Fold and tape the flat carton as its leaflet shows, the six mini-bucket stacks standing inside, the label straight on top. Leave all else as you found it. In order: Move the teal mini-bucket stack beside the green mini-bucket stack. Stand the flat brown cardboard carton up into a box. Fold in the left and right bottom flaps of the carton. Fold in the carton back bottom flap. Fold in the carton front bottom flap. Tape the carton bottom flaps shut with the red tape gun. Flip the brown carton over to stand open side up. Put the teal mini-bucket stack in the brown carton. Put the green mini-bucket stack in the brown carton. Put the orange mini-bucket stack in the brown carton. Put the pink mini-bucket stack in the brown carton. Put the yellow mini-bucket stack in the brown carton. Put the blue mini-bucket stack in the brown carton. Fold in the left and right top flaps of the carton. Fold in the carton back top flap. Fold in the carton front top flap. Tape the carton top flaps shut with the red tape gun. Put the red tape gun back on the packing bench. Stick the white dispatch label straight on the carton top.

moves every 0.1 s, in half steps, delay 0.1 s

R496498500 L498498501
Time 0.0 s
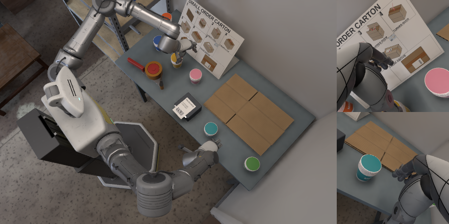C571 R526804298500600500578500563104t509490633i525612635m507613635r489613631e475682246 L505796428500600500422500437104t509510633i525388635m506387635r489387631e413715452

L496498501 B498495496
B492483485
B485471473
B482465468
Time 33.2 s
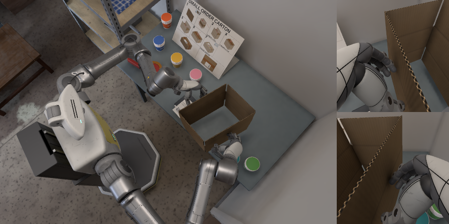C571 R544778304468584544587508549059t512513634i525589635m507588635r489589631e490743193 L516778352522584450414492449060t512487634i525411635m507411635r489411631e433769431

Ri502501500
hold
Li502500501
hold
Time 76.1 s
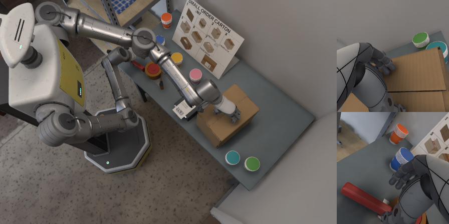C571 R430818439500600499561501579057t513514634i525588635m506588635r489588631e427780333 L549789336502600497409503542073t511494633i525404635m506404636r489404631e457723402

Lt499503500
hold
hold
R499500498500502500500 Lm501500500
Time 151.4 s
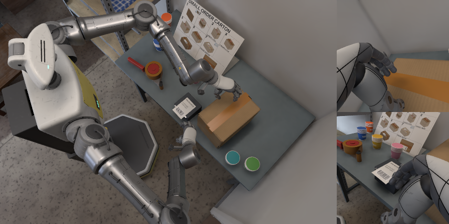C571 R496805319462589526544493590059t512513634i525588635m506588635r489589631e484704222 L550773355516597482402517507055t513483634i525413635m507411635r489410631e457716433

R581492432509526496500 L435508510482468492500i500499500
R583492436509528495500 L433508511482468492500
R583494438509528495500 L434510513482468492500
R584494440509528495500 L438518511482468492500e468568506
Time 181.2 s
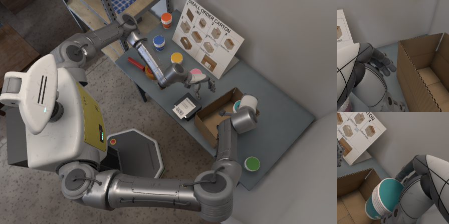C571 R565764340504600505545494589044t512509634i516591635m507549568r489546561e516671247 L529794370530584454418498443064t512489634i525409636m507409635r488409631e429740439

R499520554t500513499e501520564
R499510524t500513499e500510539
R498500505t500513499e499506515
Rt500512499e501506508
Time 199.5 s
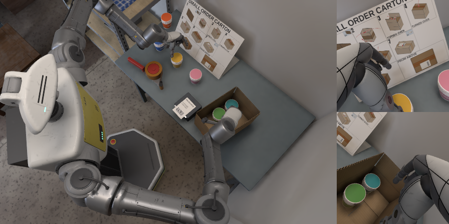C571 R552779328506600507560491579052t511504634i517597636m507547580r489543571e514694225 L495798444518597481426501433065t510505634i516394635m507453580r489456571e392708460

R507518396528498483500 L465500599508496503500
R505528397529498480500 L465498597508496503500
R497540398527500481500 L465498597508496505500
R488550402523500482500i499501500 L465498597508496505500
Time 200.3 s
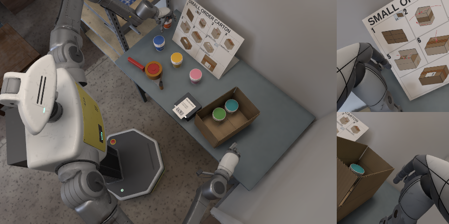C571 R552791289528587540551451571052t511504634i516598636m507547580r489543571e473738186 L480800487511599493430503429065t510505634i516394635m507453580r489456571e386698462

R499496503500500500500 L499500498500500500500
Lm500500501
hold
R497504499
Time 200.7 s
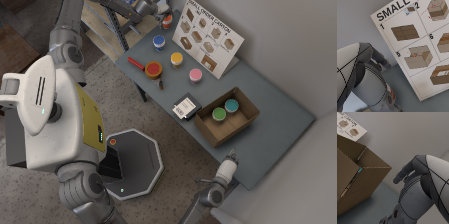C571 R551793286530585543549447570053t511504634i516598636m507547580r489543571e467743186 L479800492511599494431503428065t510505634i516393635m507453580r489456571e386698462

hold
hold
hold
hold
L497498499e472546494
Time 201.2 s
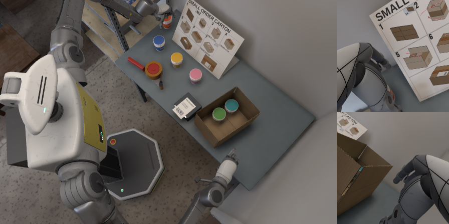C571 R551794285530585543549448569053t511504634i516598636m507547580r489543571e467743185 L479800492510599494430503428065t510505634i516393635m507453581r489456571e386699462

Le460562490
Le468560489
Le475560486
Le476564483
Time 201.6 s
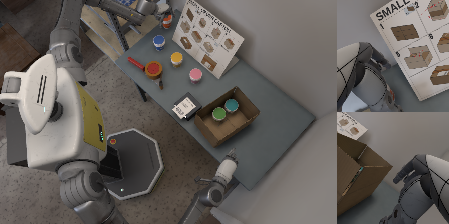C571 R551794286530585543549448569053t511504634i516598636m507547580r489543571e467743185 L479800492511599494430503428065t510505634i516393635m507453581r489456571e380708460

L501498497e479568480
Le482576475
Le484582470
Le487588462
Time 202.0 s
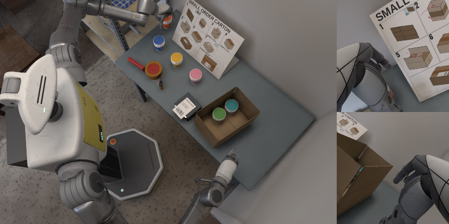C571 R551794286530585543549448569053t511504634i516598636m507547580r489543571e467743185 L480800492511599493430503428065t510505634i516393635m507453581r489456571e375721456

Le496590456
Le507594450
L499498498e515594445
Le526594439
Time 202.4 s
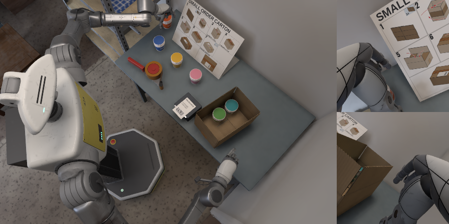C571 R551794286530585543549448569053t511504634i516598636m507547580r489543571e467743185 L479800492511599493430503428065t510505634i516393635m507453581r489456571e373740447

Le539590434
Le549582432
Le540552453
hold
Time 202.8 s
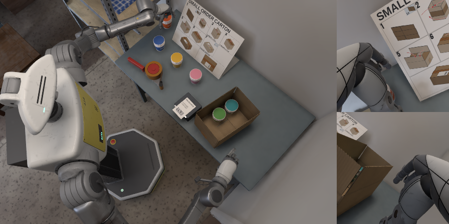C571 R551794286530585543549448569053t511504634i516598636m507547580r489543571e467743185 L479800492511599493430503428065t510505634i516393635m507453581r489456571e379759433

hold
hold
L498502516503496501500
L495508536505490502500
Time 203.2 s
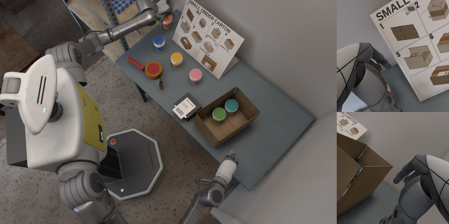C571 R551794286530585543549448569053t511504634i516598636m507547580r489543571e467743185 L479800492511599494431503428065t510505634i516393635m507453581r489456571e381761431

L493514559508486505500
L490518575509482507500
L487518584511480506500
L489516582511480506500
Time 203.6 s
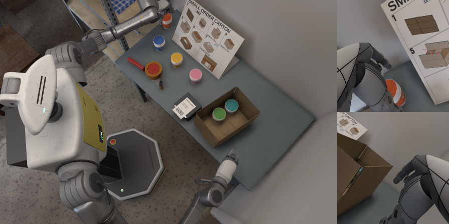C571 R551794286530585543549448569053t511504634i516598636m507547580r489543571e467743185 L478804504507600499438504422065t510505634i516393635m507453581r489456571e387760433

L491514566510482505500
L492510546508486503500
L494504524
L497498508504498500500
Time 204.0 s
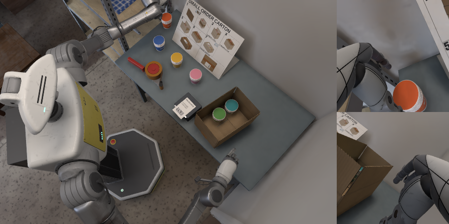C571 R551794286530585543549448569053t511504634i516598636m507547580r489543571e467743185 L476807519503600505447506415065t510505634i516393635m507453581r489456571e395757435

L497496499
hold
L499500498
L497516499
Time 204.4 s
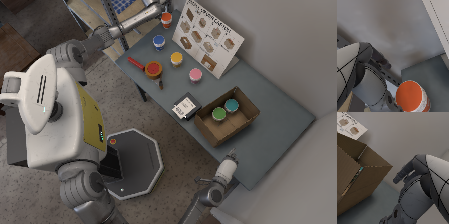C571 R551794286530585543549448569053t511504634i516598636m507547580r489543571e467743185 L475807520503600507448507415065t510505634i516393635m507453581r489456571e396757435

L497532497
L496546495
L497550497
L497548497
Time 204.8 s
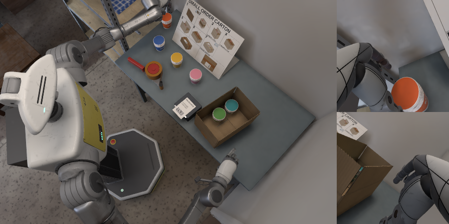C571 R551794286530585543549448569053t511504634i516598636m507547580r489543571e467743185 L475814520503600507448507415065t510505634i516393635m507453581r489456571e397759433

L499540498
L497530499
L497520499
L497510497
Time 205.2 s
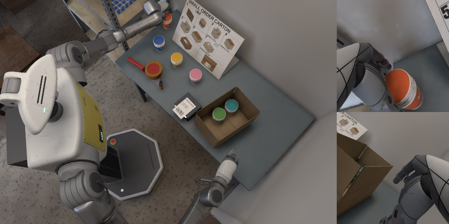C571 R551794286530585543549448569053t511504634i516598636m507547580r489543571e467743185 L475823520503600507448507415065t510505634i516393635m507453581r489456571e401760432

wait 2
Li500502500
Lt501497500i501505500
Lt501493500i500508500
Lt501491500i500510500
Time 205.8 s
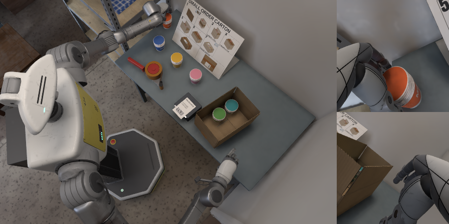C571 R551794286530585543549448569053t511504634i516598636m507547580r489543571e467743185 L475825520503600507448507415063t510504634i516396635m507453581r489456571e401760431

Lt502491500i500511500
Lt501491500i500511500
Lt501491500i500505500
Lt500501500i500501500
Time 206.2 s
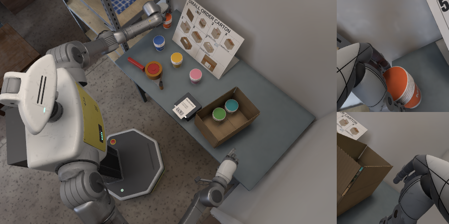C571 R551794286530585543549448569053t511504634i516598636m507547580r489543571e467743185 L475825520503600507448507415047t511494634i516408635m507453581r489456571e401760431

Lt500497500i501505500m500500498r500500499
Lt500493500i501511500m500500496r500500497
L499494498t500490500i501512500
L499478498t500489500m500500497r500500497
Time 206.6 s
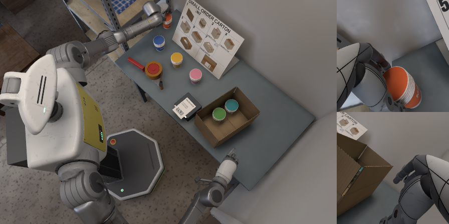C571 R551794286530585543549448569053t511504634i516598636m507547580r489543571e467743185 L475825520503600507448507415046t511493634i517410636m507453578r489456570e401760431

L499458498t500488499i500511499m500500497r500500497
L499436492t500488499m500500497r500500497
L501422480500502500500t500488500m500500497r500500497
L509424456500514500500t500488500i501510499m500500497r500499497
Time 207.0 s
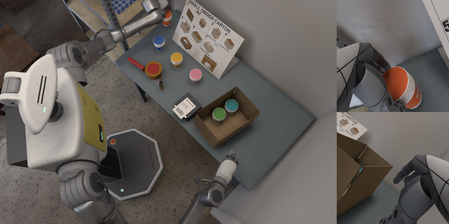C571 R551794286530585543549448569053t511504634i516598636m507547580r489543571e467743185 L475815519503600507448508415045t511493634i516411635m507453574r489456566e398760432

L515432432500528500500t500488500m500500497r500499497
L518442414498534501500t500488500m500500497r500499497
L522446406498536501500t500488500m500500497r500499497
L523446403498536501500t500488500m500499497
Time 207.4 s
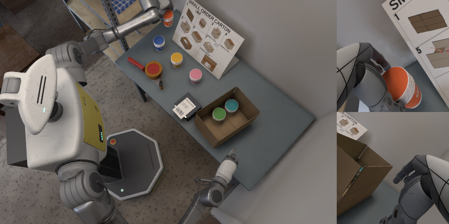C571 R551794286530585543549448569053t511504634i516598636m507547580r489543571e467743185 L479802504504600507433508426045t511493634i516411635m507453571r489455562e388760433

L522448401498536501500t500489500r500499499e468486512
L521448400498536501500t500489500r500499499
L520448402496536500500t500489500m500499499
L526450402496536500500t500489500
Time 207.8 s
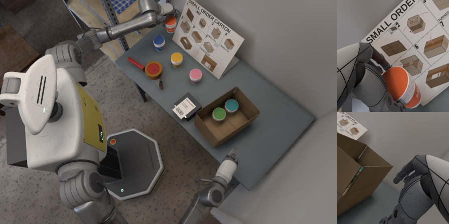C571 R551794286530585543549448569053t511504634i516598636m507547580r489543571e467743185 L484791483505600506416508446045t511493634i516411635m507452568r489454560e380758434

L532454404498532501500t500488500
L539458406498520501500t500488500
L548464407t500488500
L554468406t500489500
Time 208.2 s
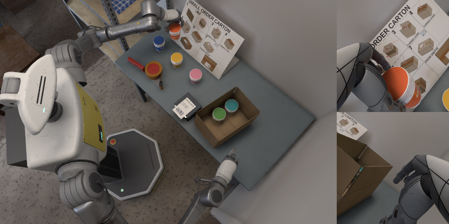C571 R551794286530585543549448569053t511504634i516598636m507547580r489543571e467743185 L492781463506600505408507462045t511493634i516411635m507451567r489454560e381757436

L557468407t500489500
L558468407t500489500
L557468407t500488500
L555470408t500488500
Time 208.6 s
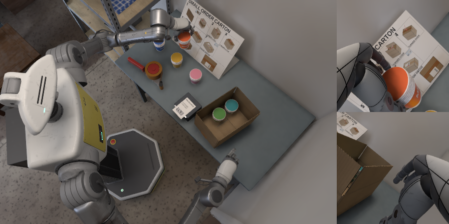C571 R551794286530585543549448569053t511504634i516598636m507547580r489543571e467743185 L504775444506600504408507462046t511493634i516411635m507451567r489454560e394760432

L555470408t500488500
L555470410t500489500
L557470409t500489499
L557470409t500489499
